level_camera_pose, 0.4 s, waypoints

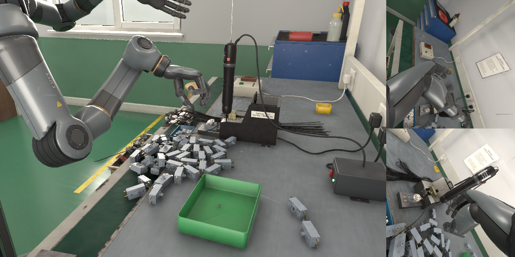R 11 286 865, 35 91 -20, 91 -29 29, 19, tips 17 27 123, 25 63 125, 6 63 124, -13 40 67. L -53 0 1088, 77 18 -62, -52 -39 -76, 96, tips 17 13 122, 29 -106 123, 6 -107 125, -18 -107 121. Camera 431, 0 39 92, 100 0 0
R503572466535591480591471529019t500500500i500500500m500500500r500500500 L487500522577518438448461424096t500500500i500500500m500500500r500500500

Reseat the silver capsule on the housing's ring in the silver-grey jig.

R506579486515599495584489553018t500502500i500501500m500501501r500500499
